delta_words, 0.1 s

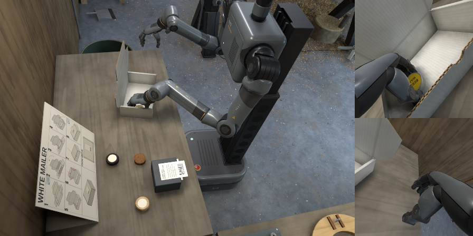R -57 958 1259, 0 100 0, -99 0 12, 68, tips 17 4 123, 27 89 125, 6 89 124, -16 89 121. L -87 1085 887, 0 100 1, 94 0 -33, 44, tips 17 -15 124, 26 -76 125, 6 -76 125, -15 -69 121. Base. Camera 1105, 8 79 61, 99 -10 0

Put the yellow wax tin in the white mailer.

R right 0 tipaway 0 close 1t500501500i500500500m500500500r500500500 L right 0 open 5t500503500i500497500m500497500r500497500 B500500500
